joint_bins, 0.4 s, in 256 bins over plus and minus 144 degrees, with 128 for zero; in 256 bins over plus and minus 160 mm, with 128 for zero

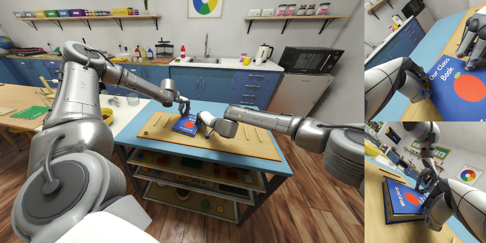R joints 96 8 -92 63 -140 6 -116, 632 349 40, 23 50 -83, 35 76 55, 0, tips 22 48 87, 18 56 136, 6 47 81, -11 36 72. L joints 102 87 -126 107 69 -24 50, 660 471 48, 0 0 -100, -100 9 0, 14, tips 16 -36 134, 26 -66 136, 6 -66 135, -11 -47 60. Torso joints 575. Base. Camera 121 57 489, 63 50 -59, 62 -78 0

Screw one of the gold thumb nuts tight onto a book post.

128 128 128 128 128 128 128 0 128 128 128 128 128 128 128 128 128 128 128 128 127 128 133 125 150 128 99 1 128 128 127 128 129 127 128 127 128 128 128 128 128 128 128 128
